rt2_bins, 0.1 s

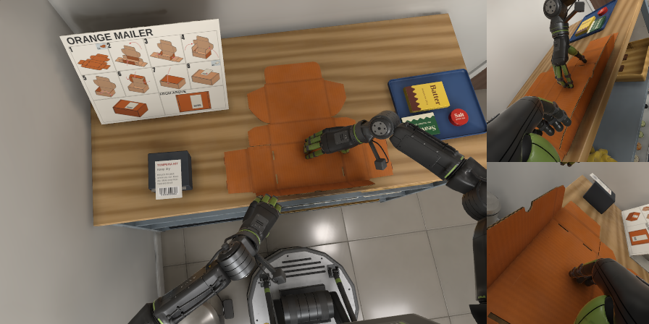R 554 -52 14, 1 2 -100, 2 100 2, 96, tips 16 -13 122, 21 108 123, 3 107 123, -13 110 120, -28 108 100. L 367 178 105, 11 -7 -99, -76 64 -13, 66, tips 15 -6 124, 21 -87 125, 4 -87 125, -12 -88 122, -27 -89 109. Base. Camera 309 257 1026, 24 -4 -97, -13 -99 1

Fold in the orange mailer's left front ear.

0 128 128 128 128 128 128 0 128 127 128 128 128 128 128 128 128 128 128 128 128 128 128 128 130 116 129 130 116 81 128 128 128 128 128 128 128 128 128 128 128 128 128 128 128 128 128 128
